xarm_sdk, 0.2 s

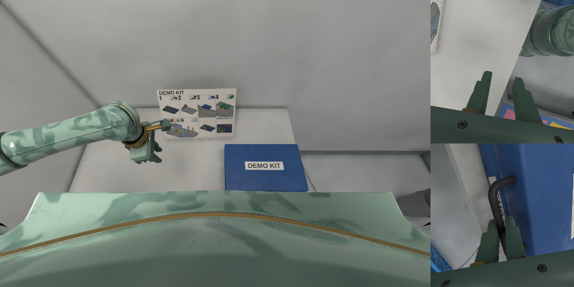R 212 -260 61, 61 -1 -79, 79 0 61, 10. L 298 194 401, 2 -13 -99, -99 -12 -1, 30. Base. Head 0 63. Camera 72 1 926, 45 0 -89, 0 -100 0
right.set_servo_cartesian([211.6, -259.9, 61.4, 142.6, 0.6, 89.8])
right.set_gripper_position(77)
left.set_servo_cartesian([297.8, 194.5, 400.6, -179.7, -7.8, -83.2])
left.set_gripper_position(229)
base.move(0.0, 0.0, 0.0)
head.move(-0.1, 63.0)

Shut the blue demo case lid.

right.set_servo_cartesian([211.8, -259.8, 50.3, 143.5, 0.2, 89.4])
right.set_gripper_position(52)
left.set_servo_cartesian([298.9, 193.5, 400.5, -179.8, -7.8, -83.1])
base.move(-0.1, 0.1, 0.0)
